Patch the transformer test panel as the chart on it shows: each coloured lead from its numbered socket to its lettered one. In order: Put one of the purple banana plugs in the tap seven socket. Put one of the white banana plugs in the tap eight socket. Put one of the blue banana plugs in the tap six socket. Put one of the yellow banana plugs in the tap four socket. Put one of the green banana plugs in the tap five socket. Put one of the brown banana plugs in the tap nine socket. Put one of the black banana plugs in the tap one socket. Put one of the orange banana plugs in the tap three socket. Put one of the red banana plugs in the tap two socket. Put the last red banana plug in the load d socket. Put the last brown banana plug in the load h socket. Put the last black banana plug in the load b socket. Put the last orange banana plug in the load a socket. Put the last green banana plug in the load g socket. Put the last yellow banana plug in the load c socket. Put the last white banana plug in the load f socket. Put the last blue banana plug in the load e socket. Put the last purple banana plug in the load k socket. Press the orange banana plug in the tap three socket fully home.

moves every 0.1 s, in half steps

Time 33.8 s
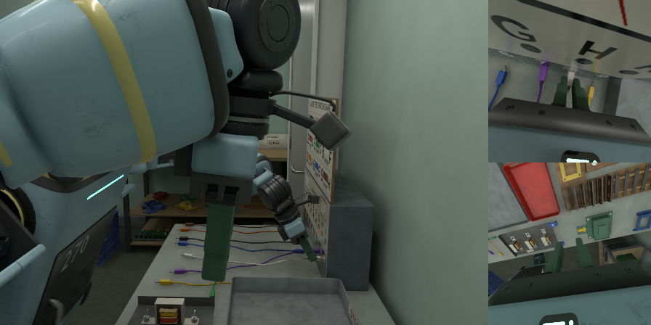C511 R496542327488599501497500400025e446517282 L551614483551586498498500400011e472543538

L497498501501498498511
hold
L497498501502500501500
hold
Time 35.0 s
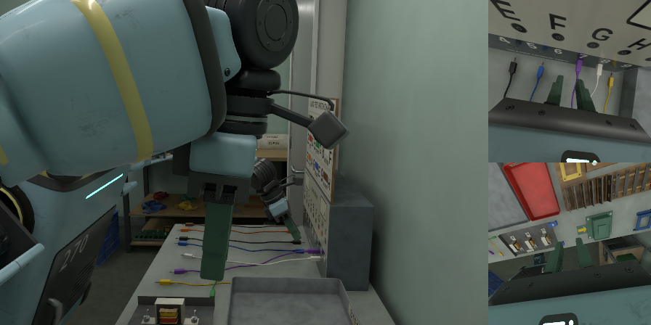C511 R496542327488599501497500400025e446516282 L543606504550586496493500400025e454540551

L502534597502506501500
L500536563500506500500
L501526534500504500500
L501512515
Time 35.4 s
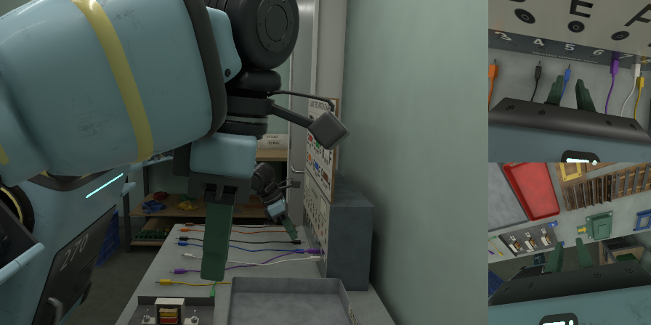C511 R496542327488599501497500400025e446516282 L543613520550587494488500401025e448543554

hold
hold
hold
hold
L506520500500502500500
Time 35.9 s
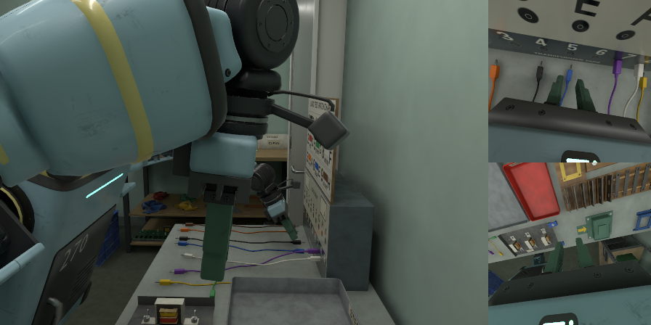C511 R496542327488599501497500400025e446516282 L543613520550586494488500401025e448543554

L513540500500504500500
L513550498500504500500
L511544497
L504532499500502500500
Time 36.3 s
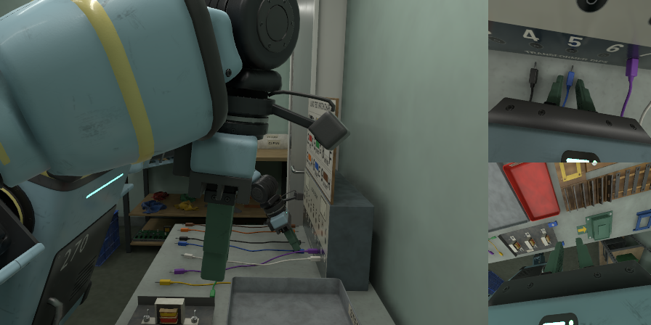C511 R496542327488599501497500400025e446516282 L546623520550587493486500401025e452546552

L500518500500502500475
L500508500
L500504500
hold
hold
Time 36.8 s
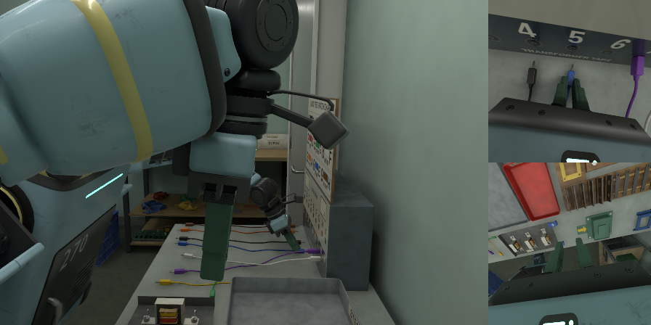C511 R496542327488599501497500400025e446516282 L546625520550587493485500401011e453547552

L495480496500498500500
L490456486500494500500
L488444460500486500500e497478503
L488450439498480499500e515478492
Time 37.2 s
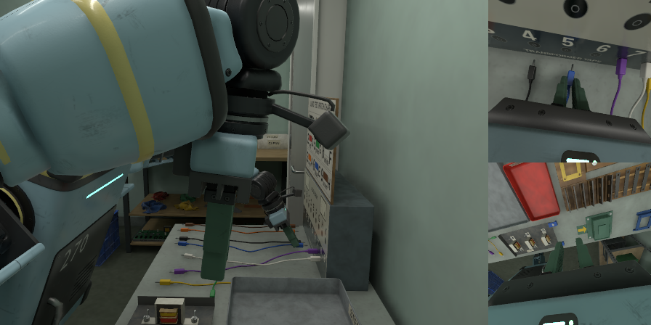C511 R496542327488599501497500400025e446517282 L544618516550586495490500400011e452544553

L506468451500484500500
L523484476500492500500
L518504496
hold
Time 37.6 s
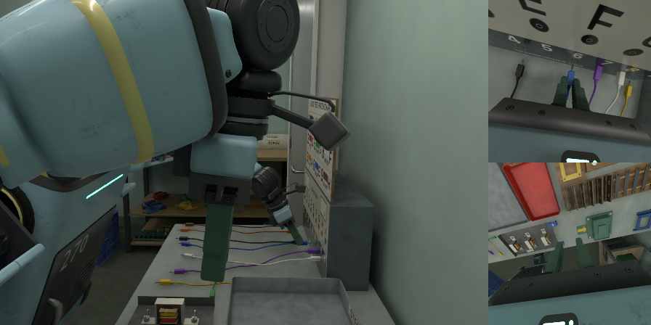C511 R496542327488599501497500400025e446516282 L546613509550586499498500400011e456542550

L500500500
hold
hold
L500500500
hold
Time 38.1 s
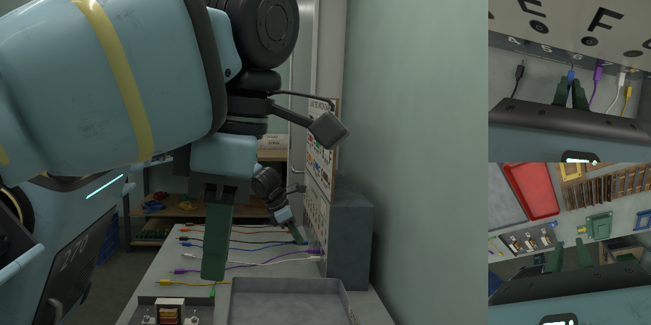C511 R496542327488599501497500400025e446516282 L546613509550586499498500400011e456542550

hold
L503500499
L505502497501502498500
L509502499
L511502499
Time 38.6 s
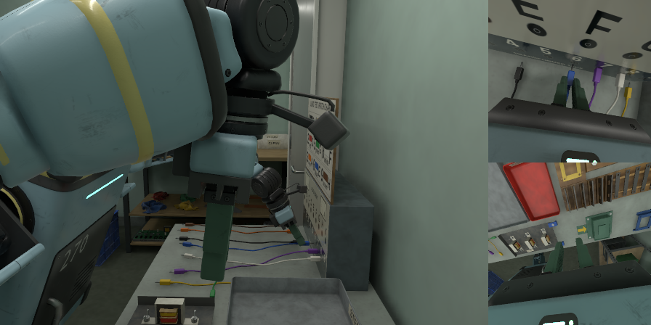C511 R496542327488599501497500400025e446516282 L547614509551586499497500400011e457543550

L513500500
L511500499
L508498501
L506498502
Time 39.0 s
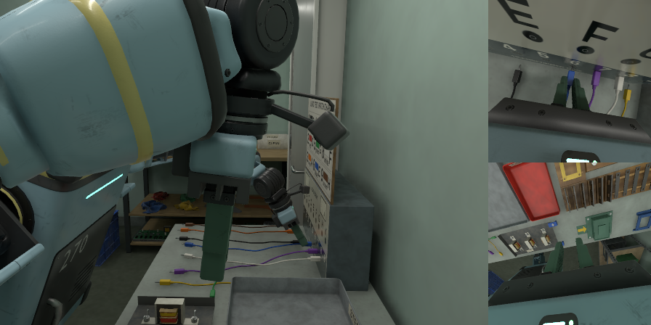C511 R496542327488599501497500400025e446516282 L549614509550586498497500400011e459543549

hold
hold
L512498502
L520498502
L527498502
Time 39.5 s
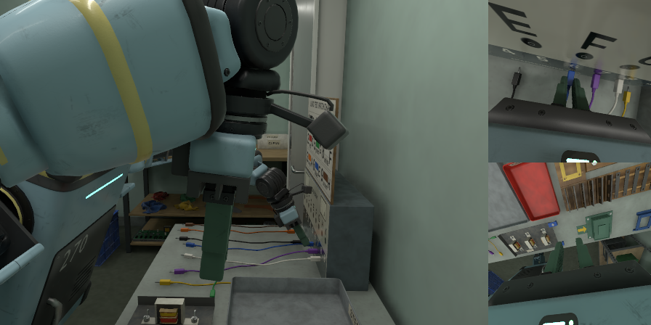C511 R496541327488599501497500400025e446516282 L551614509550587498497500400011e460543548

L527498502
L522498503
hold
L508498503
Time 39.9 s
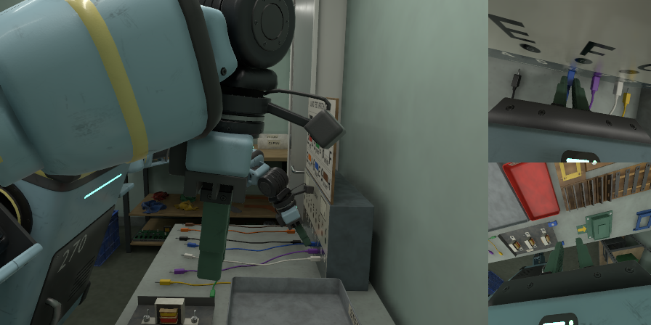C511 R495541327488599501497500400025e446516282 L551614509550587498497500400011e461543547

L497498503
L495498503
hold
hold
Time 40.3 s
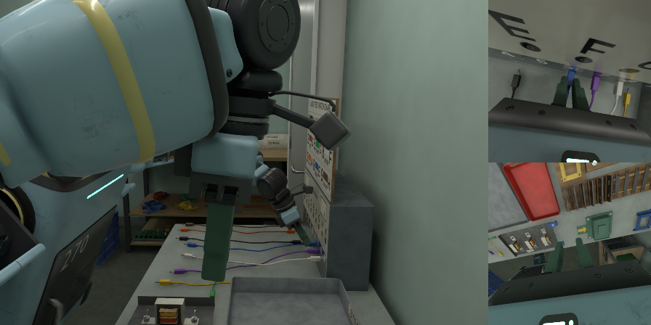C511 R496542327488599501497500400025e446516282 L551614509551586498497500400011e460543548

L497498501500498500511
hold
hold
hold
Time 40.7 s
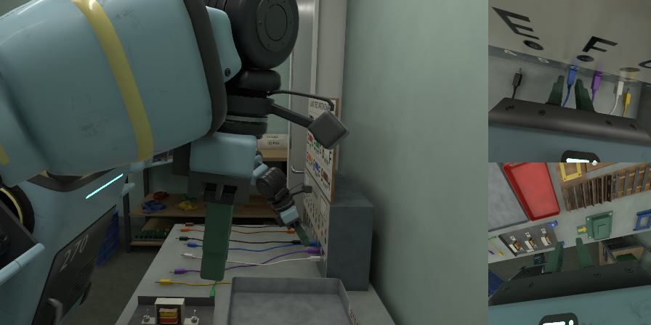C511 R496541327488599501497500400025e446516282 L551614509551586499498500400022e460543548

L492494499
L479484499
L466472495500500500503
L459464484
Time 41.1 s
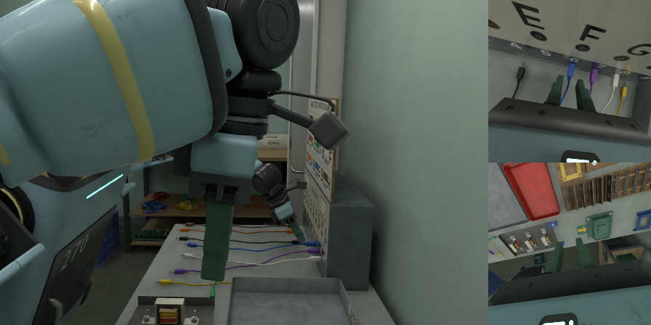C511 R496542327488599501497500400025e446516282 L546609508551586499498500400025e456542550

L466470455e495484503
L485482417e534484480
L500492391e561488461
L505500384499498502500e571492450
